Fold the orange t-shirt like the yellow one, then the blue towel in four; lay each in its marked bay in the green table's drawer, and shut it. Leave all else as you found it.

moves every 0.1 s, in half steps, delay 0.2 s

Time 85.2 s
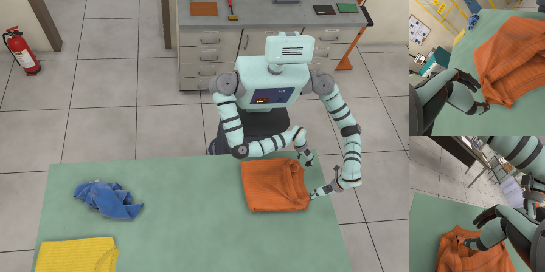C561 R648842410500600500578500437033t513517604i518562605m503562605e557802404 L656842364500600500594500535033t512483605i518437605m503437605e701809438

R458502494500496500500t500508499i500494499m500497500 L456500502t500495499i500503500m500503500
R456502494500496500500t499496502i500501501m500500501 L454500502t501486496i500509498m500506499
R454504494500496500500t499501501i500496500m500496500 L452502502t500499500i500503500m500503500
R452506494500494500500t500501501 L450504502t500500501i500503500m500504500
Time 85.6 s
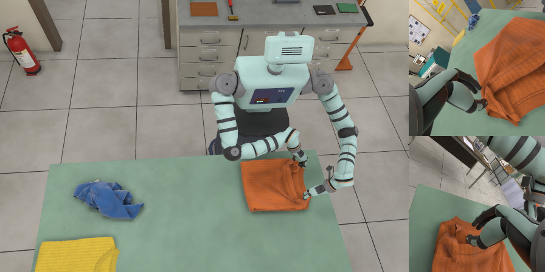C561 R639843409500600500580500440020t513525603i518556605m503558605e547802402 L647843364500600500594500535022t513476604i518442605m503441605e698810435

R450506494500494500500t500504500i500496500m500496500 L448506501t499504503i500501502m500503501
R446508493501494494500t500505500i500496500m500496500e434498498 L444508499500500496500i500502501m500504501
R444512493501492486500t500504500i500496500m500496500 L442510499501502490500t500498500i500504500m500505500
R444516493502492482500t500504500i500496500m500496500 L442514499499500488500t500496500i500505500m500505500
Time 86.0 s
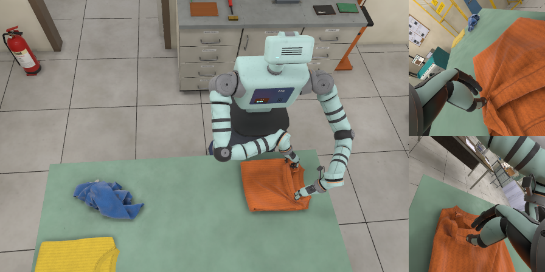C561 R629845407501600500582499443015t513526604i517553605m503555605e534803401 L636845364501600500594499535015t513473604i518446605m503446605e692812432

R448520493502492482500t500504500i500496500m500496500 L444518499499500488500t501492498i500506499m500503499e456510478
R460524496502492482500t500504500i500496500m500496500 L456520500501500488500t502481492i499512495m501505497e457508482
R474526498501494484500t500504500i500495500m500496500 L470522501501500490500t500497500i500504500m500505500
R490526499501496490500t500505500i500495500m500496500 L486522501499500494500i500502501m500503501
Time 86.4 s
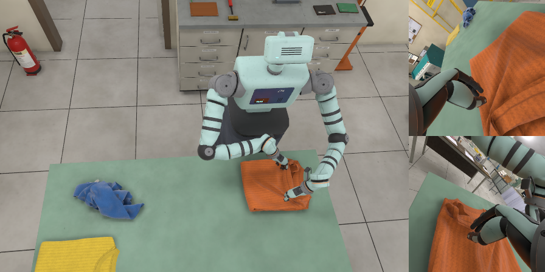C561 R618849405515599501585488448006t513531605i517548605m503550605e516806406 L624849363510600501593490535004t513468604i518452605m503451605e683813427

R500526500i500495500m500496500 L500524502m500502502
R506524503t500503500i500497500m500495500 L508524503500500500500t500499501i500504500m500504500
R512522503t500505499i500496499m500499500 L512524503t500497501m500504500
R516514505t501516494i499489495m500496498 L514514503t501492497i500506497m500503498
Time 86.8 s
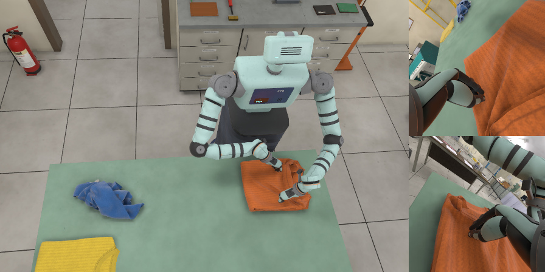C561 R616856405521598502585483451000t513535605i518544606m503545605e514809409 L621855363514599501593487535000t513467604i518456605m504455606e680815427

R520504506t503528485i498480490m501492495 L516502501t503478490i498516493m501508496
R524498506t506538475i497473484m501488493 L518498502t505466479i497525486m501512493
R528498504 L522498502t506465477i496526485m501513493
R532496507t507532478 L524498502
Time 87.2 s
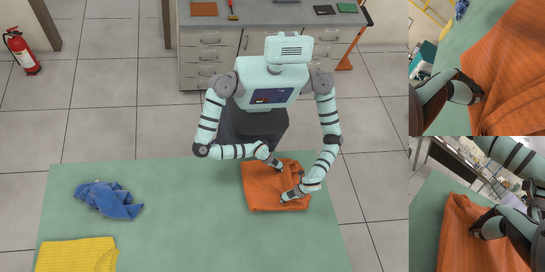C561 R620859405521598502585483450000t511540603i518541605m504543604e518812410 L625858363514599501593487535000t512462603i519458605m504459604e682816429

R532496507i497478486 L526496504t507470479
R534494507 L528496502i497521487m501511494
R535490509e537502493 L528496502
R537488511e539500493 L530492503
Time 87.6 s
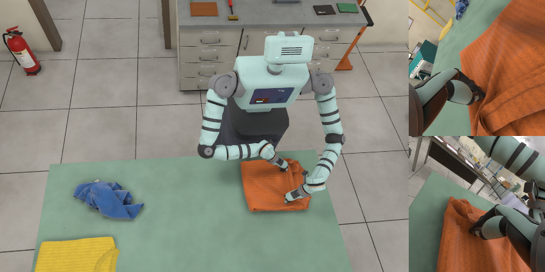C561 R627859406520598503585483451000t511543602i518538604m503543604e525813409 L630858363514599501593487535000t511459602i518462604m503460604e686815430

R541488512e540502498 L532490501i497521486
R543492512e542504502 L532490501t507469479i497522486
R543496514e544506504 L534490501
R543498514e546506506 L534492501
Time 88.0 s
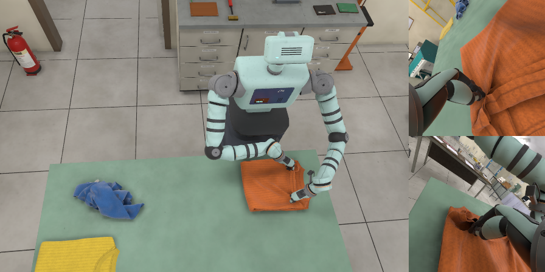C561 R636857408520598502585483450000t511543602i518538604m503543604e535814409 L637857363514599501593487535000t511459602i518462604m504460604e690814432

R545500512e546504506 L536496501
R547500508e550502506 L536498501
R548498506e548500506 L536500503
R538484505e538492501 L538502503
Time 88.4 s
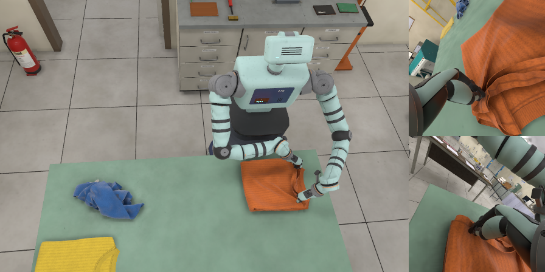C561 R646857411520598503585484450000t511543602i518538604m503543604e545815410 L646857363514599501593487535000t511459602i518462604m504460604e694813434

R524468504t507528482i497481488m501490495e526486496 L538502505
R510462503498504502500t507527483e518488496 L536500505
R502464502499510506500t507528481i497480488m501490494e516490495 L532498505
R498468502499512508500t505520488i498487492m501493496 L526486504
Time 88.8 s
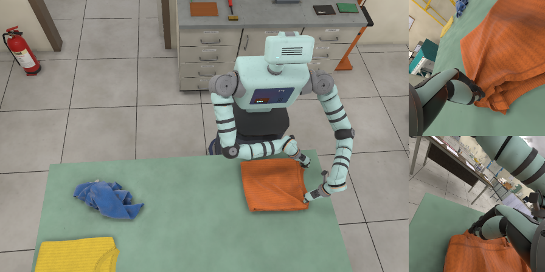C561 R654853411520598502585484450000t511543602i518538604m503543604e552813410 L654858364513599501593487535000t511459602i518462604m504460604e697812437

R494472501499512510500t503504497i499498498m501498499 L518474504
R492474501501512510500t501489501i502509501m499505501 L508468503500500500500
R488476501499512508500i502508502m499503501 L502464502500500504500t507470479
R484480501499510508500t501488501i502510502m499506501 L496466502499500506500t505478487i498515491m500507496
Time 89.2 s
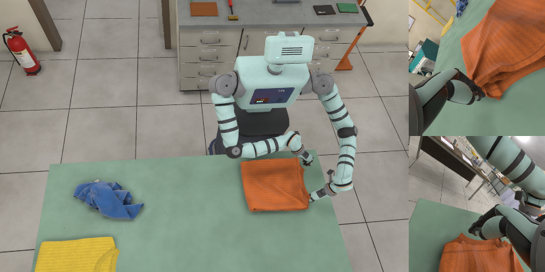C561 R653847411514599501581489443000t511542602i518539604m504544604e555811410 L660854364514599501593487535000t511459602i518462604m504460604e701810438

R484484501499510510500t501491502m500504501 L492470501499500508500t503494497i499503498m500500499
R482486500499510508500t500495501i500504501 L488472501499500510500t502510502i500489502m500492501
R480488500499510508500t500497501i499502500m500502500 L486474501499500508500t502508502i500494501m501495501
R480492500501508508500m500501500 L482478500499500508500t501512502i501491501m499492501
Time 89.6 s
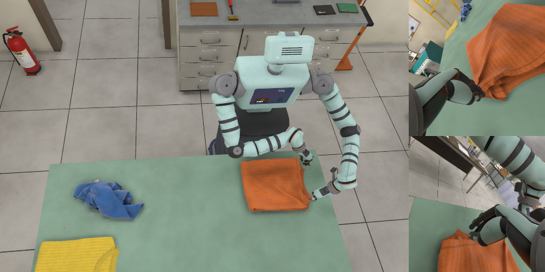C561 R650844411507600500577494436007t511530603i520549606m503550606e556811410 L659848364508600501593492535000t511459602i518460604m503459604e702808438

R478494500501508506500i499501500 L480480500499500508500t500507501i501497500m500496501
R478494500499508506500t501499500 L480482500499500506500t500506501i500495500m500495501
R480496500499506506500i499500500 L482484500499500506500m501497500
R488496501i499500499 L488490501i499498500
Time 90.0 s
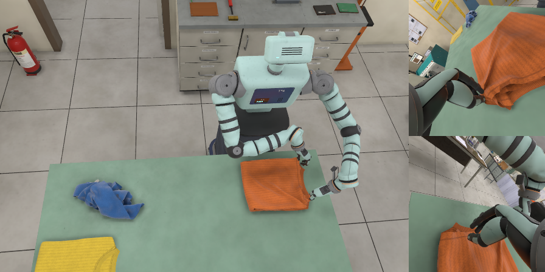C561 R646842411502600500572499431010t511528604i519550606m503551606e556811410 L655844364502600500594498535005t512469604i518452606m503452605e702808437

hold
R498498502
hold
L498496502
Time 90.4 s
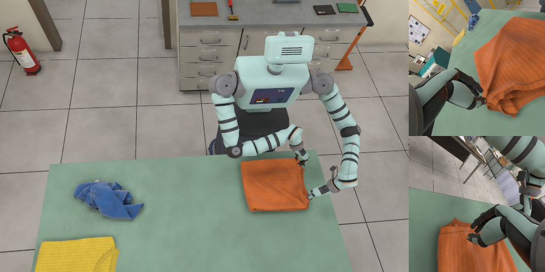C561 R644842410500600500571500430011t512528604i518551605m503551606e555812410 L653842364500600500594500535010t512472605i518449605m504449605e701808436

hold
hold
L496496502
hold
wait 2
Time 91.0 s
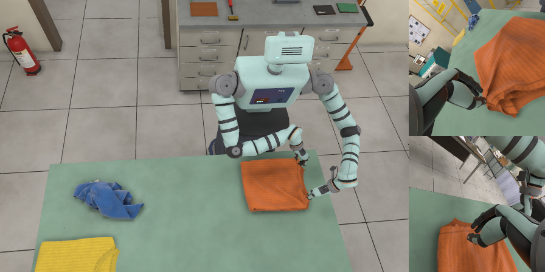C561 R644842410500600500571500430011t512528604i518551605m503551606e555812410 L653842364500600500594500535010t512472605i518449605m504449605e701808436

B499501497
B498502488
R498496502 B496503475
B493505462
B491507451
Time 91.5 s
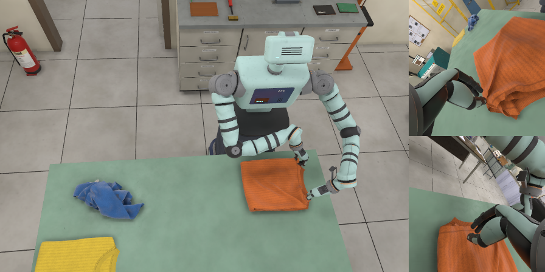C561 R642842410500600500569500428011t512528604i518551605m503551606e553812413 L650842363500600500595500532010t512472605i518449605m504449605e700808433

B490509442
B489510434
B489510429
B488511427
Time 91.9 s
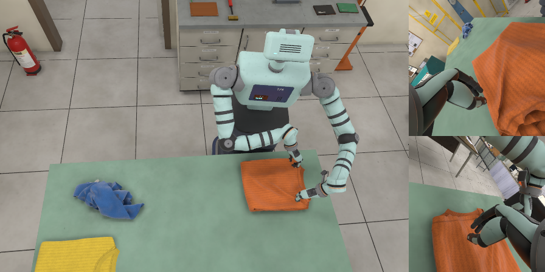C561 R633842407500600500557500418011t512528604i518551605m503551606e545812426 L633842360500600500599500517010t512472605i518449605m504449605e693808420

B488511427
B488510429
B489509435
B490509442
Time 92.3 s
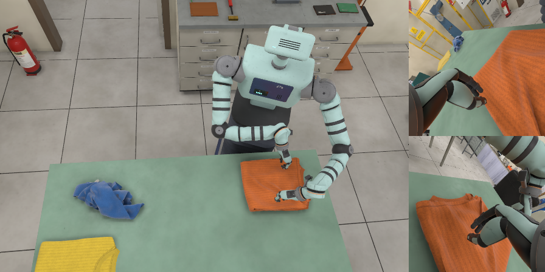C561 R619842406500600500537500407011t512528604i518551605m503551606e537812444 L609842360500600500600500494010t512472605i518449605m504449605e680808405

B492507452
B494505463
B496503476
B498502489
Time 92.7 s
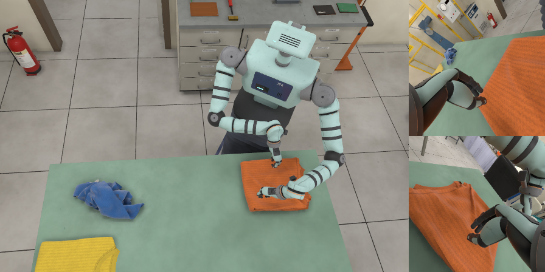C561 R609842407500600500521500402011t512528604i517551605m503551606e534812457 L591842363500600500597500478010t512472605i518449605m504449605e670808397

hold
hold
R494498501500506500500t501499500i500501500m501501499 L498496501499498498500t501501500i500499500m500499500 B500500500
R485496502502514499500t501497500i500503500m501503499 L495496499499494498500t501502500i500498500m500498500
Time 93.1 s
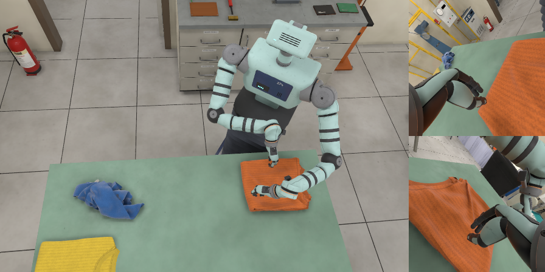C561 R607842408500600500518500402011t512528604i517551605m503551606e534812458 L587842364500600500597500475010t512472605i518449605m504449605e669808396

R480496502502518499500 L492496498501492497500t500503500i500497500m500497500
R479498500502520499500t500497500i500504500m500504500 L491498496501492497500i500498500m500498500
R477500500503524501500t500497500 L491498496498490497500t500504500i500497500m500497500
R474500499503526501500t500497500i500504500m500504500 L491500496498490497500t500502500i500498500m500499500
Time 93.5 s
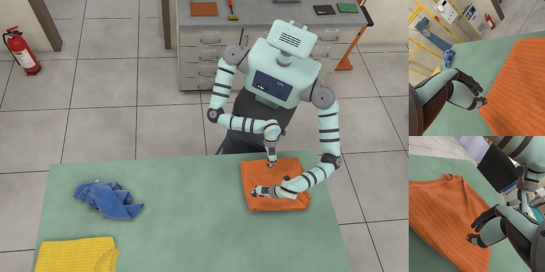C561 R603842407501600501507501400015t513525604i518553605m504553605e534813460 L586842363502600500598498479014t513474605i518447605m504447605e667807395

R473498497502528499500t500496500i500504500m500504500 L491500496500490496500t500504500i500496500m500496500
R471500498502530499500 L491500496500488496500t500502500i500498500m500498500
R468502497503530501500t500495500i500504500m500504500 L490502494500488496500t500505500i500495500m500494500
R467502498504532500500 L491502496499488494500t500502500i500499500m500499500
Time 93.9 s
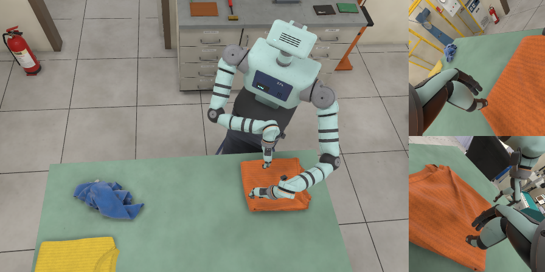C561 R598843406502600503486504401023t513522604i518558605m504558605e536817462 L584843362505600500599495487021t512477605i518444605m504444605e665807394

R466502497504532500500t500494500i500505500m500505500e507510508 L491504496497486495500t500506500i500494500m500494500
R466504497503532501500t500497500i500503500m500503500 L491504496498486497500t500502500i500499500m500499500
R466504497503532501500t500494500i500506500m500506500 L494504497500488496500t500507500i500493500m500494500
R466506497503532501500t500497500i500503500m500503500 L495506499499488494500t500501500i500499500m500499500
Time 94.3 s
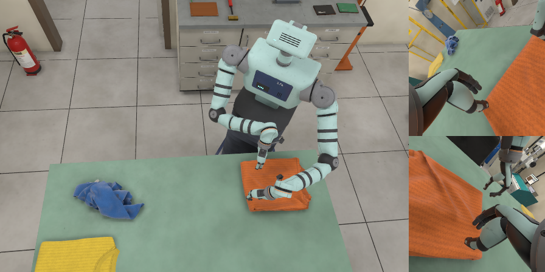C561 R590844405504600506462507408033t513517604i518562605m504562605e538820465 L583845360509600500600491497029t512481605i518440605m504440605e663807394

R467506496502532499500t500494500i500506500m500506500 L495508499499488494500t500506500i500494500m500494500
R468506497502530499500t500498500i500502500m500502500e508508507 L495508499500488496500t501501500i500499500m500499500
R468508497504528500500t500495500i500504500m500504500e499498498 L496508498500492496500t501505500i500495500m500495500
R470510496503526498500e493492495 L497510499500496496500
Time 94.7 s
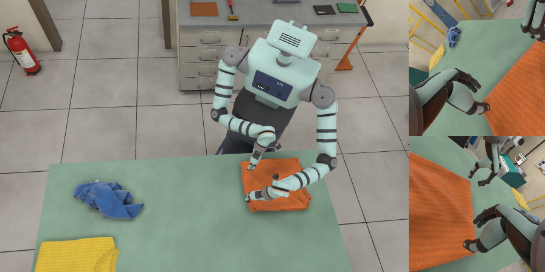C561 R583846404507600507441510420043t513512604i518567605m504567605e540823467 L582847359513599501599487506038t512486605i518435606m504435605e661807394

R472516495504522495500e492496498 L497514502
R475520496504520495500e496500500 L497518502499500498500
R477522497504518495500e496500500 L498516501500500496500
R482518497504514495500 L499512503
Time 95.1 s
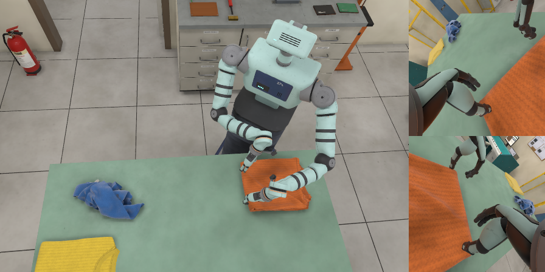C561 R577850403510599509427514433049t512508604i518570605m504570605e539822467 L581851358516599502598484509045t513489605i518432606m504432605e659808394

R490508499 L499506503
R498500504500502500500
hold
hold
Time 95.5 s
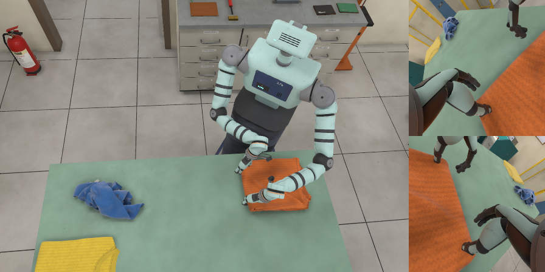C561 R573853402514598511422518440050t512508604i518570605m504570605e539822468 L581853358517598502598482509045t513489605i518432606m504432605e659808395

R499502503 L499500503
R498506504 L498506501
R497510506 L497510502
R497512506 L498512504
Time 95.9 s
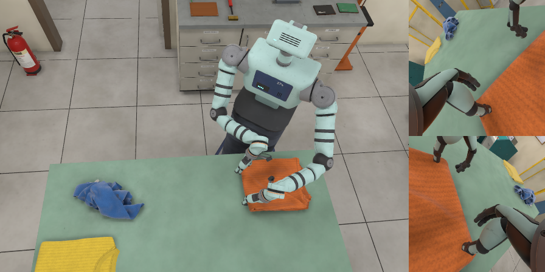C561 R574854402514598511422517440050t512508604i518570605m504570605e539822468 L581854358517598502598483509045t513489605i518432606m504432605e658809395

R499512505 L498514504
R499514505 L499514503
R498516504 L499514503
R497516502 L499514503
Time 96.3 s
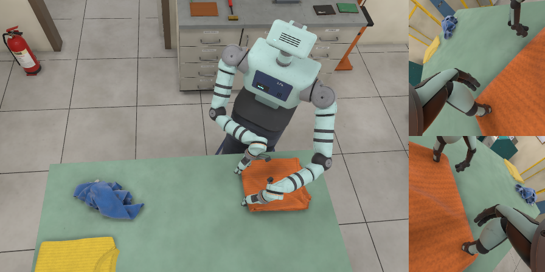C561 R573857403514598511422517440050t512508604i518570605m504570605e538823469 L580858358517598502598483509045t513489605i518432606m504432605e657810396

R499514503 L499514503
R499512503 L499514503
R499510503 L499510503
R499508503 L499508503
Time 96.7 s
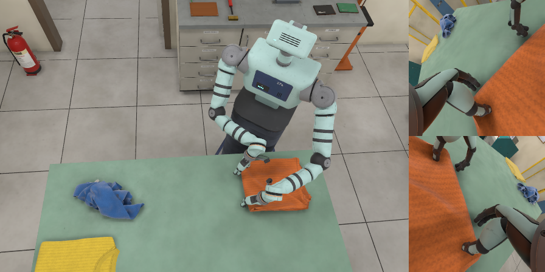C561 R573862403514598511422517440050t512508604i518570605m504570605e537823469 L580862358517598502598483509045t513489605i518432606m504432605e657811397

Rt500501500
Rt501501501
R501506502i500501501 Lt500500499
Rm500501501
